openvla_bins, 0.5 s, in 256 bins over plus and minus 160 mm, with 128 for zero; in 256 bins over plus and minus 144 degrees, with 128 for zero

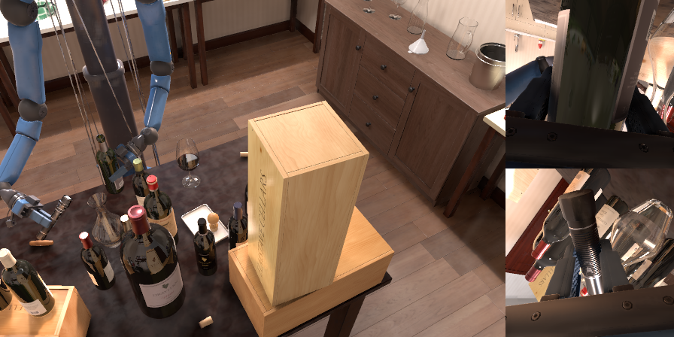R -730 194 1553, 85 52 -9, 9 4 100, 27. L -580 15 1718, -69 67 -28, 71 55 -44, 78. Base. Camera 2188, 1 -69 -73

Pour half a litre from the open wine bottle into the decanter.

128 128 128 128 128 128 1 114 130 114 135 123 132 183 128 128 128
